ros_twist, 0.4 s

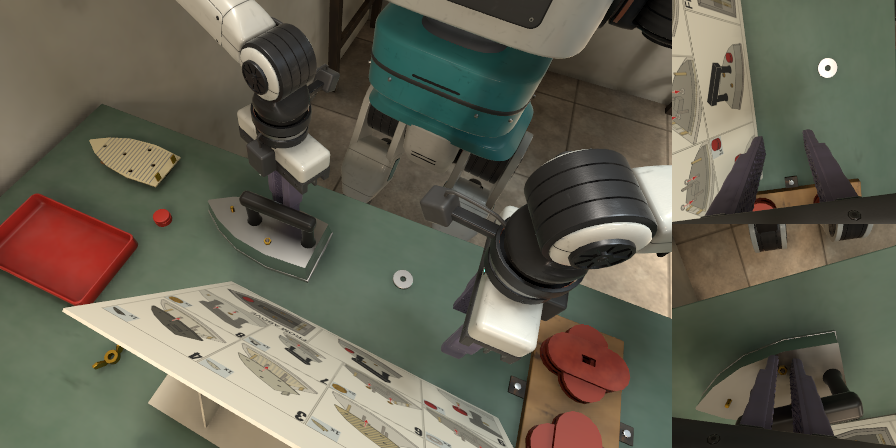R 401 -110 56, 4 -2 -100, 27 96 0, 15. L 458 188 114, 0 -1 -100, -99 -14 0, 46. Base. Camera 666 118 580, -46 -24 -86, -52 85 4

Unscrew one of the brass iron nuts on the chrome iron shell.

right_twist: {linear: {x: -0.001, y: 0.000, z: 0.000}, angular: {x: 0.02, y: 0.00, z: -0.07}}
right_gripper: {position: 0.007}
left_twist: {linear: {x: 0.000, y: 0.000, z: 0.000}, angular: {x: 0.00, y: 0.00, z: 0.00}}
left_gripper: {position: 0.046}
cmd_vel: {linear: {x: 0.000, y: 0.000}, angular: {z: 0.000}}
